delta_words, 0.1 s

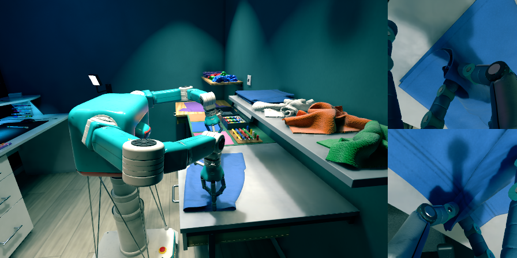R 53 487 641, -1 100 0, 100 1 -1, 2, tips 0 1 121, 85 0 118, 0 16 122, -85 0 118. L 104 419 1065, 18 98 0, 98 -18 -1, 0, tips 0 17 122, 76 0 121, 0 4 121, -83 0 119. Base. Camera 1298, -1 33 94, 100 3 0

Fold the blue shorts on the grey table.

R right 8 down 7 tipaway 0 close 2t500524478i500500500m500463471r500500500 L right 14 down 12 away 1 tipright 2t500474482i500500500m500533464r498500499 B500500500
